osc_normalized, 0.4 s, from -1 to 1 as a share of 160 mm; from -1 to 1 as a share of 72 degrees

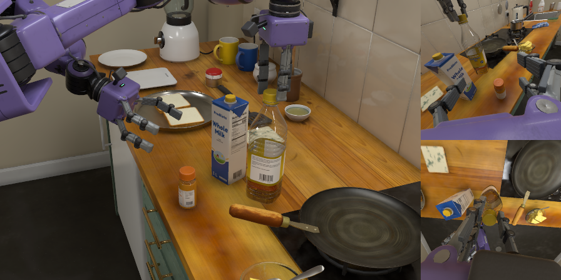R 417 -628 312, -1 0 -100, -79 -61 1, 34. L 334 -390 202, 0 -94 -34, -100 0 0, 116. Camera -584 -923 763, 79 36 -49, 42 -91 0

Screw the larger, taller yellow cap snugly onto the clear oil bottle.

[0.387, -0.308, -0.013, -0.001, 0.001, 0.079, 1.00, 0.012, 0.089, 0.030, 0.000, 0.000, 0.000, -0.81]
